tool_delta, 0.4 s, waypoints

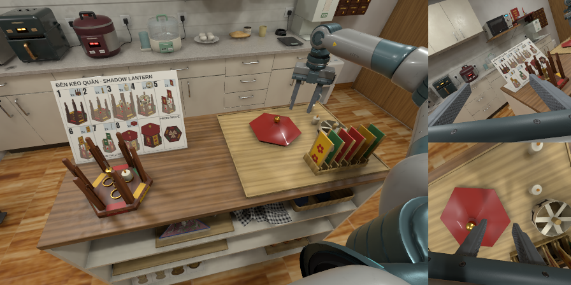R 346 454 658, -2 100 -5, 92 0 -38, 56. L -610 289 64, 24 7 97, 92 32 -25, 128. Base. Head -28 45. Camera 581, 0 70 71, 100 0 0

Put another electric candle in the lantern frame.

R593590528500498492500 L500500500 B500500500
